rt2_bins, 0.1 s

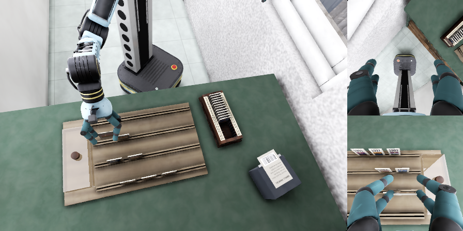R 318 -696 127, 41 -40 -82, -70 -71 0, 46, tips 19 -31 131, 19 31 131, -19 32 131, -19 -32 131. L 494 -4 336, 0 0 -100, 0 -100 0, 112, tips 19 66 131, 19 -66 131, -19 -66 131, -19 66 131. Base. Camera 556 -771 759, -14 38 -92, 84 54 10

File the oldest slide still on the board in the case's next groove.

0 141 140 129 130 127 130 149 128 128 128 128 128 128 128 128 128 128 128 128 128 128 128 128 128 128 0 128 128 128 128 128 128 128 128 128 128 128 128 128 128 128
